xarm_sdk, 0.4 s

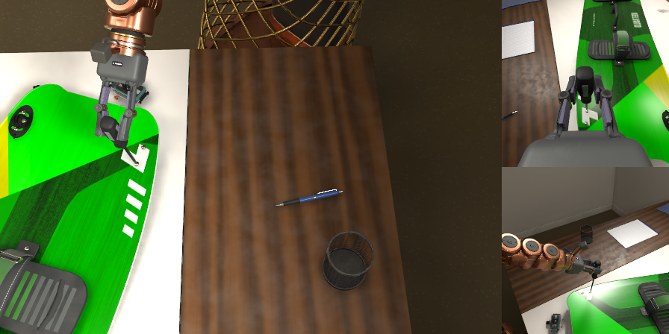R 753 305 223, 72 44 -53, 52 -85 0, 27. Camera 953 839 1082, -32 -33 -89, -70 72 -1
arm.set_servo_cartesian([753.0, 305.1, 223.2, -179.7, -58.0, 31.1])
arm.set_gripper_position(236)

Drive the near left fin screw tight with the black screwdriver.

arm.set_servo_cartesian([753.4, 303.8, 223.0, -173.9, -58.9, 45.3])
arm.set_gripper_position(9)
